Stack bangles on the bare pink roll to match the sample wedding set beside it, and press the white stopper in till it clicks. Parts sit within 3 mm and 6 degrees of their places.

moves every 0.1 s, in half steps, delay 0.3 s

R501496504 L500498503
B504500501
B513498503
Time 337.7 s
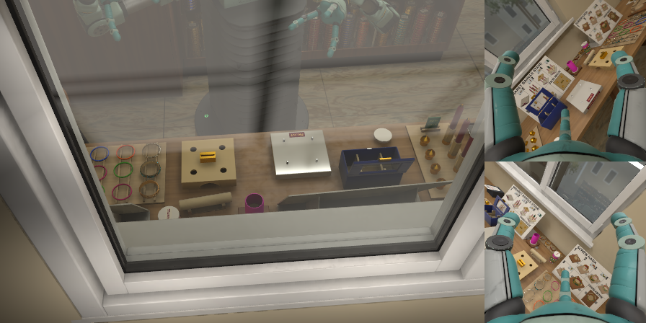C551 R422702540557507418418498443142t500418647i571541647m429541647e375761614 L551749574448507415416515552142t500582647i571459647m429459647e623794652

L504498499 B526497505
B537496508
B546495509
R506500495 B550494510
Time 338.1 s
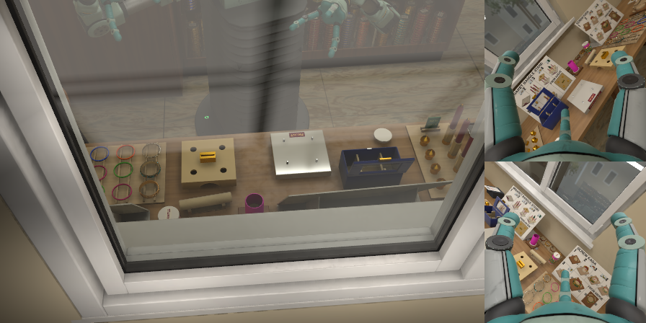C551 R424701538557507418418497443142t500418647i571541647m429541647e375761611 L552748572449507415416516552142t500582647i571459647m429459647e623794650

B550494510
B546495510
B538496508
B528497506
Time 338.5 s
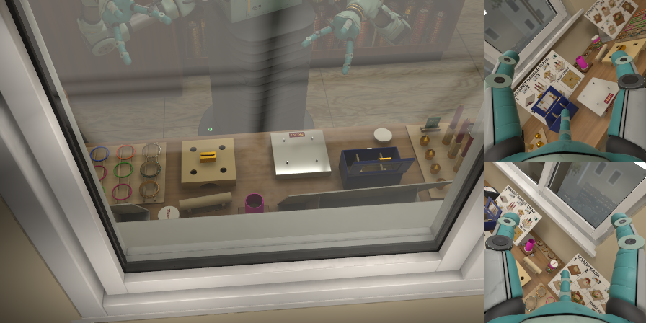C551 R435702511560508420420498440142t500418647i571541647m429541647e384761583 L563749549451508413414515549142t500582647i571459647m429459647e631794631

B515498504
hold
hold
hold
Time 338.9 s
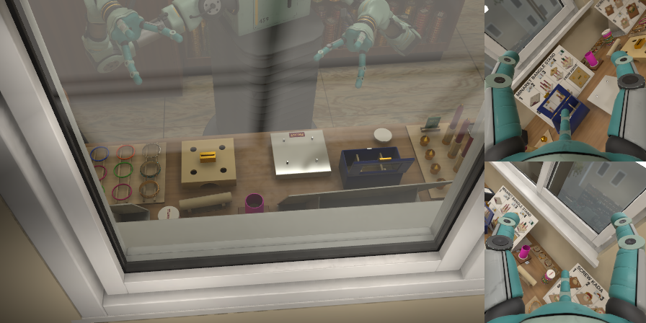C551 R442702497561508421421498439142t500418647i571541647m429541647e390761569 L568749538453507412413515548142t500582647i571459647m429459647e635794621

hold
hold
hold
hold
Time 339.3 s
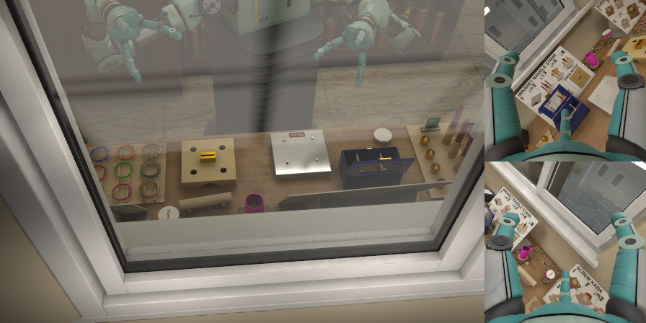C551 R441701499561507421421498439142t500418647i571541647m429541647e389761569 L568748540453507412413515548142t500582647i571459647m429459647e635794622

hold
hold
hold
hold
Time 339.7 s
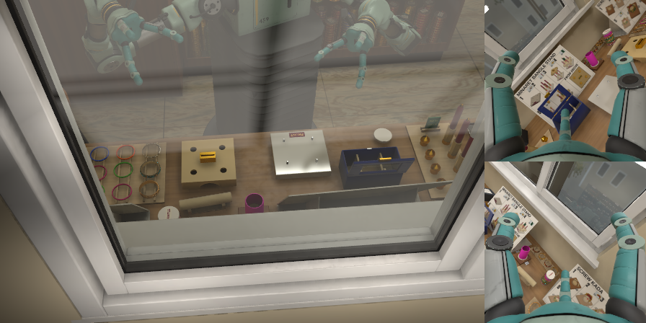C551 R441702498561507421421498439142t500418647i571541647m429541647e390761569 L568749539453507412413515548142t500582647i571459647m429459647e635794621

R498506501503506495500 L504496505
R497516500509514489500 L508496509
R495530497514520483500 L516492515
R493536495517526477500 L525492520
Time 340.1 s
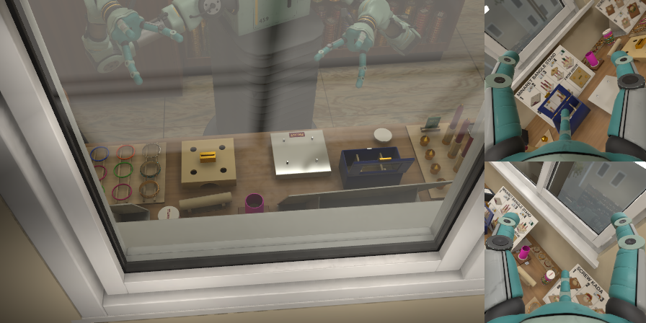C551 R441702498561507421421498439142t500418647i571541647m429541647e390761569 L568749539453507412413515548142t500582647i571459647m429459647e635794622

R492540494520528475500 L535490525
R492540494520528475500 L542488530
R492540494520528475500 L548486535
R492540494520528477500 L554484541
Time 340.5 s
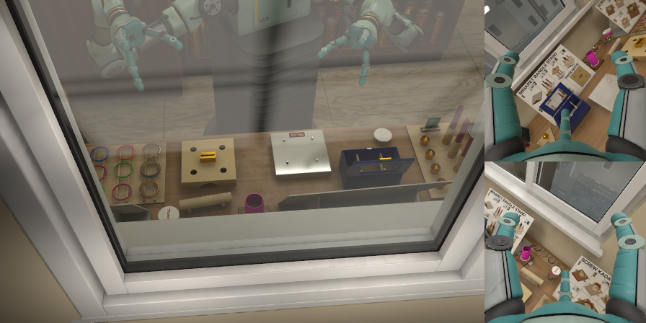C551 R440708497550508414414513451142t500418647i571541647m429541647e391766569 L571748542453507412413515548142t500582647i571459647m429459647e637793624

R491540492520528477500 L560484546
R491538492522528476500 L566482549
R491540492520530475500 L569480549e533468590
R492540494520530475500 L570480551e527468596
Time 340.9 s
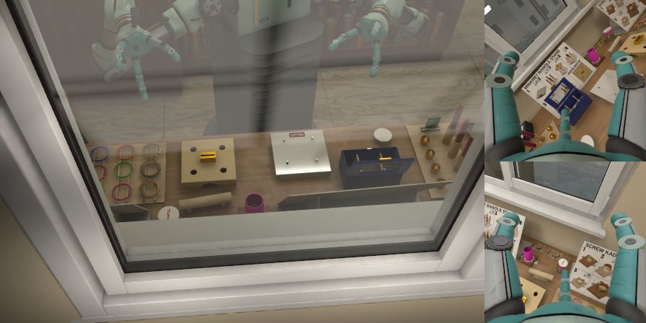C551 R437717494534515407410535473142t500418647i571541647m429541647e391770569 L582745549453507412413515548142t500582647i571459647m429459647e646787639

R491540492519528476500 L573482551e522464600
R492540491520528477500 L573482551e516460599
R491540492522528476500 L570482551e511464596
R491538492522530476500 L566480549e503468584
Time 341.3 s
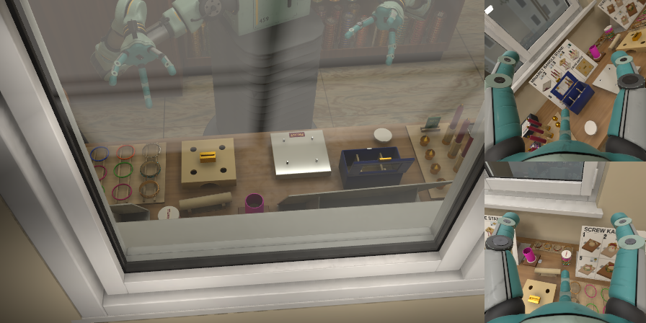C551 R435725492521522405414550493142t500418647i571541647m429541647e391770570 L593743558453507412413515548142t500582647i571459647m429459647e651782653

R489540491520530475500 L563482546e499478572
R491540489520528475500 L558482543e494488555
R489542491520528475500 L551486538
R488540489522528476500 L546486535
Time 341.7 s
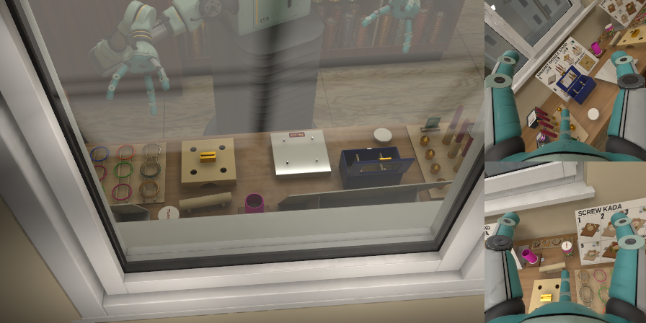C551 R433733490508533406423562516142t500418647i571541647m429541647e390767570 L606739567453507412413515548142t500582647i571459647m429459647e653775672

R488544489520528477500 L538490528
R487550488520528477500 L531492524
R484556487520528475500 L520494517
R483558486520528475500e494462505 L513494512
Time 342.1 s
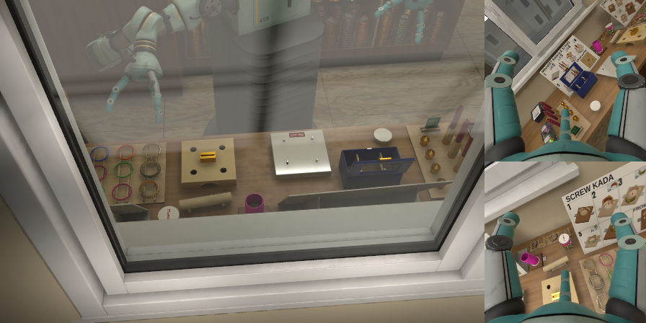C551 R431742488497545411439570538142t500418647i571541647m429541647e389761570 L616737574453507412413515548142t500582647i571459647m429459647e651774681

R481560484520528475500
R481560484520528475500
R484562485520528475500
R483560486520528475500
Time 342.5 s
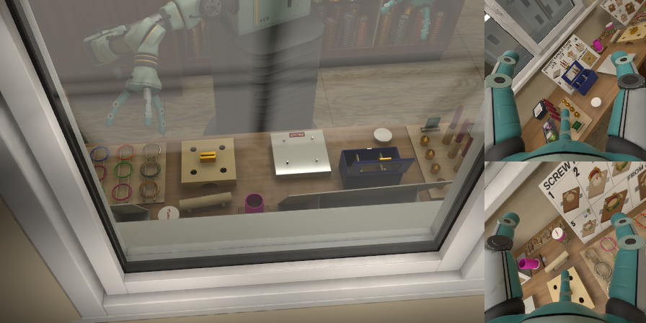C551 R428755484488560421462571559142t500418647i571541647m429541647e388754571 L620736577453507412413515548142t500582647i571459647m429459647e650775683

R480560486519530476500
R481560487520528475500
R484562485520528475500
R483560483520528475500
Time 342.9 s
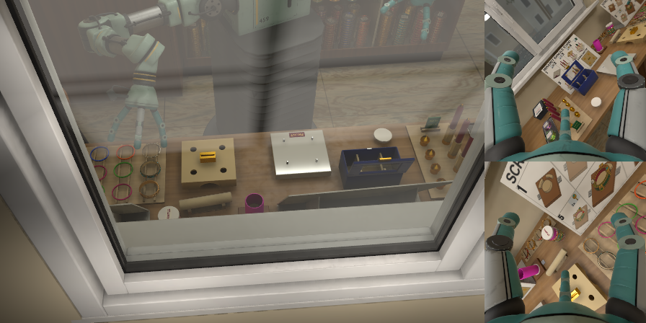C551 R425765482485571431483567572142t500418647i571541647m429541647e387744572 L620736577453507412413515548142t500582647i571459647m429459647e650775683

R483554486517526477500
R485544489514520480500
R489532493511516485500
R492520497508510491500
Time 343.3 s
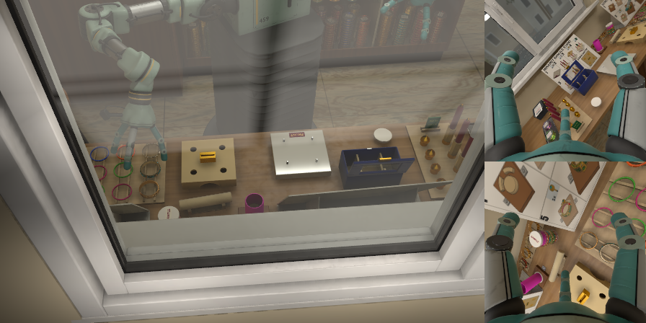C551 R422778478485582444508557582142t500418647i571541647m429541647e389733570 L620736577453507412413515548142t500582647i571459647m429459647e650775683

R496510498503506495500
hold
R500498503
hold
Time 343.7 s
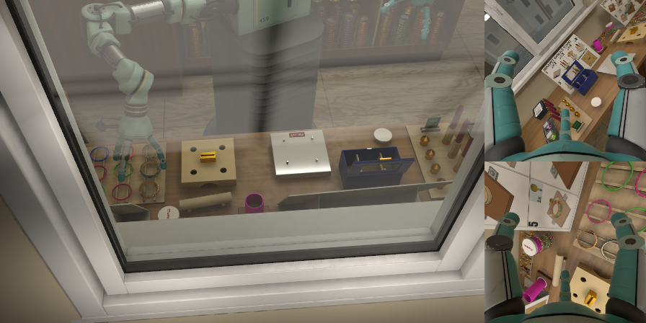C551 R420784477488587451520550584142t500418647i571541647m429541647e392731567 L620736577453507412413515548142t500582647i571459647m429459647e650775683

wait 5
R498494504 L501496504
hold
R500494506
hold
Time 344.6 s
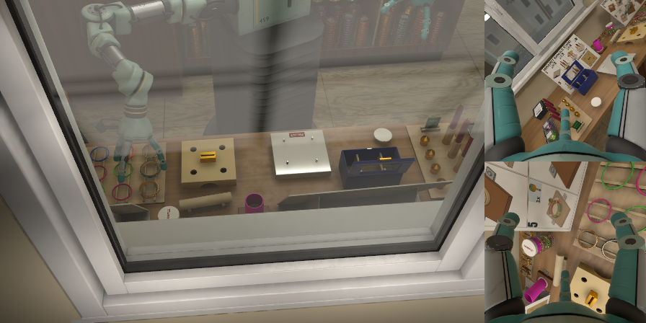C551 R420785477488587451521550584142t500418647i571541647m429541647e392731567 L620736577453507412413515548142t500582647i571459647m429459647e650775683

hold
hold
R486504502500490500500t500507500i494496500m506496500
R476512502500480500500t500512500i490494500m510494500
R467518502500470500500t500511500i490494500m510494500 L498498504
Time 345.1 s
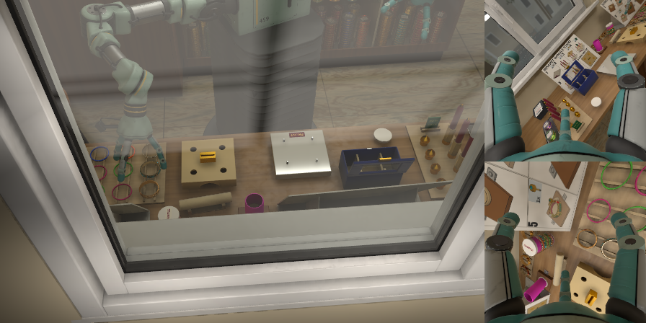C551 R420784477488587451521550584142t500418647i571541647m429541647e392731567 L620736577453507412413515548142t500582647i571459647m429459647e650775684

R469520503498466501500t500509499i491495499m509495499
R470522502498462501500t500506500i491495500m509495500
R474524504498460501500t500505500i490495500m510495500
R477522504500460500500t500506500i490494500m510494500
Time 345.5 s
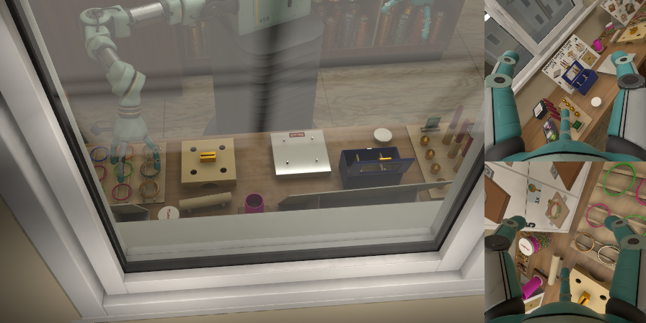C551 R416786477493587451512550586126t500429647i561535647m439535647e389738569 L620736577453507412413515548142t500582647i571459647m429459647e650775684

R480524504500462500500t500507500i490494500m510494500
R481522503498462501500t500508500i496498500m504498500
R484524503497462500500t500508500i496498500m504498500
R484526503497460500500t500508500
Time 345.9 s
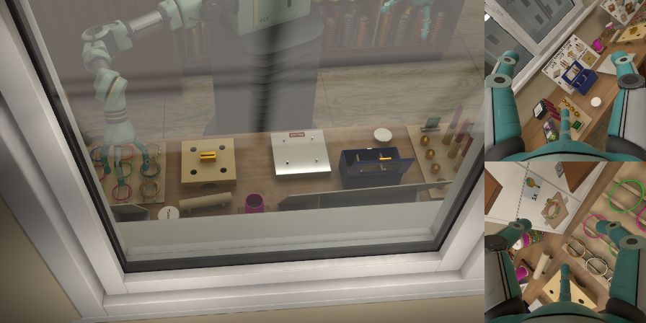C551 R411792477508586450487550585101t500438647i549528647m451528647e387757572 L620736577453507412413515548142t500582647i571459647m429459647e650775684

R484528503498460501500t500499500i495497500m505497500
R486534502498462501500t500510500i480489497m520489497
R489538502500466500500t500503500i499500500m501500500e502486493
R491534502500478500500t500512499i490494498m510494498
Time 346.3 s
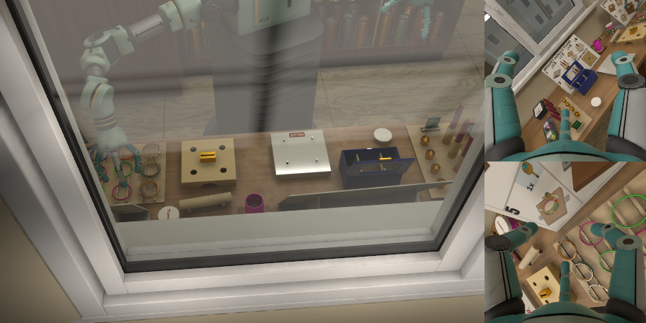C551 R409796477519586452469551580088t500446647i545526647m455526647e387760573 L620736577453507412413515548142t500582647i571459647m429459647e650775684

R494526502t500499500i510505501m490505501
R498514504
Rt500495500
hold
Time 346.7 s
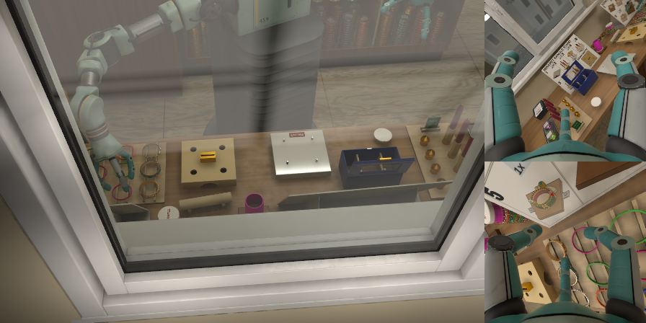C551 R407804477529586458452551571067t500455646i534520646m466520646e388759572 L620736577453507412413515548142t500582647i571459647m429459647e650775684

hold
hold
hold
hold
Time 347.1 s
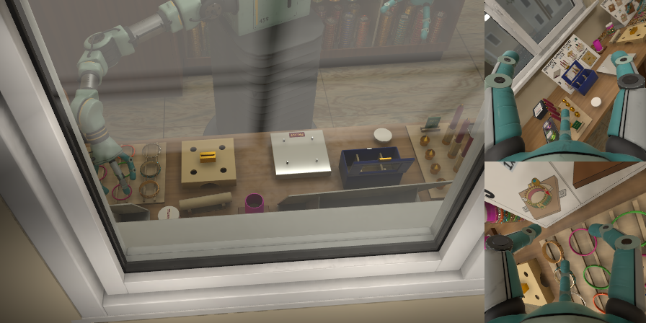C551 R406806477529586458452551571083t500450646i543525647m457525647e388760572 L620736577453507412413515548142t500582647i571459647m429459647e650775684

R500506503t500503500i496498500m504498500
R501518502t500508500i490494499m510494499
R500530503t500504500i495497500m505497500
R500534503t500499500i502501500m498501500
R500532503
R500522503
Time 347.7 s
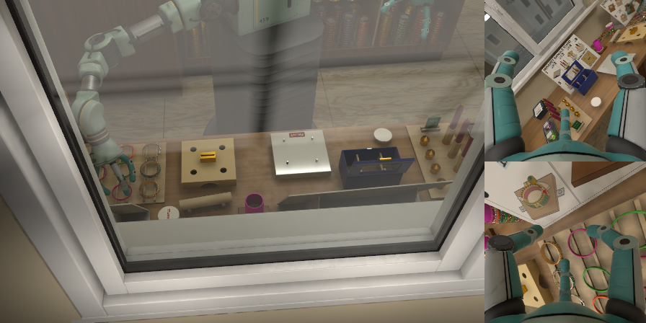C551 R407808476529586458452551571071t500455647i538521646m463521646e388761572 L620736577453507412413515548142t500582647i571459647m429459647e650775684

R500510503
hold
hold
hold
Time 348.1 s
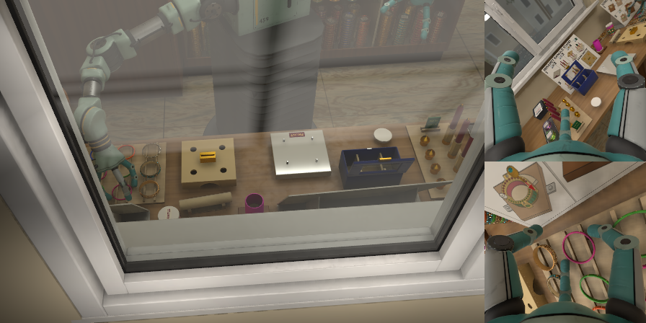C551 R406814476529586458452551571079t500452646i541523647m459523647e388765572 L620736577453507412413515548142t500582647i571459647m429459647e650775684

R500498503
R500500503
hold
Rm500501500
Ri500501500
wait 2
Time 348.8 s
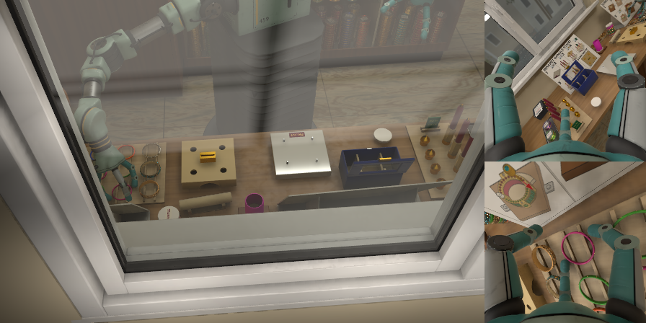C551 R406815476528586458452551571079t500452646i541523647m459523646e389765572 L620736577453507412413515548142t500582647i571459647m429459647e650775684

Rt500505500i495498500m505498500
hold
Rt500505500
Rt500501500i499500500m501500500
Rt500508499i489494498m511494498
Rt500519495i476486492m524486492
Rt500529490i464480484m536480484
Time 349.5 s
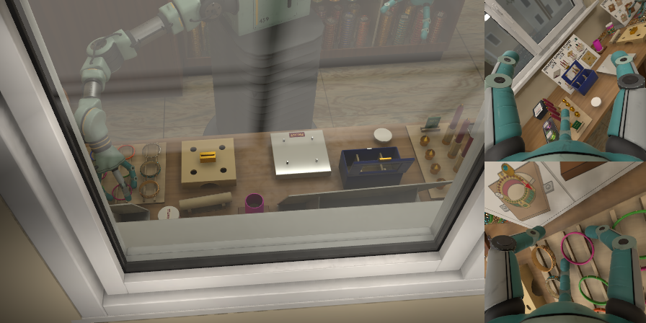C551 R406815476528586458452551571070t500457647i538521647m462521646e389765572 L620736577453507412413515548142t500582647i571459647m429459647e650775684

Rt500495502i499503501m501503501
R501486504t500485505i500509502m499506502
R501470504i500513502m499509502
R513446500t500493501m501506501
